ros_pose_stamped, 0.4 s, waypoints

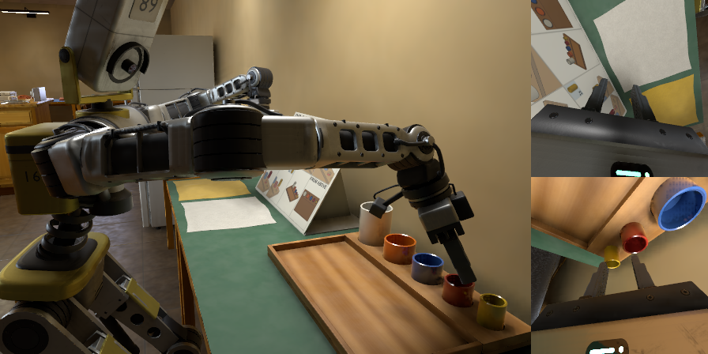R 653 -338 103, 42 -22 -88, 43 90 -3, 41. L 388 267 174, -4 -10 -99, -90 44 0, 41. Base. Camera 283 -836 399, 11 96 -27, 99 -12 0
right_pose: {position: {x: 0.6529, y: -0.3376, z: 0.1030}, orientation: {x: 0.209, y: 0.946, z: -0.066, w: 0.238}}
right_gripper: {position: 0.0409}
left_pose: {position: {x: 0.3883, y: 0.2670, z: 0.1735}, orientation: {x: 0.529, y: -0.847, z: 0.030, w: 0.043}}
left_gripper: {position: 0.0413}
base: {forward: 0.0000, left: 0.0000, turn_left: 0.000}

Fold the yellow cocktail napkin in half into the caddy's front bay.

right_pose: {position: {x: 0.5665, y: -0.2335, z: 0.1293}, orientation: {x: -0.012, y: 0.982, z: -0.039, w: 0.186}}
left_pose: {position: {x: 0.3941, y: 0.2581, z: 0.1796}, orientation: {x: 0.516, y: -0.855, z: 0.029, w: 0.044}}
base: {forward: -0.0001, left: 0.0000, turn_left: 0.000}
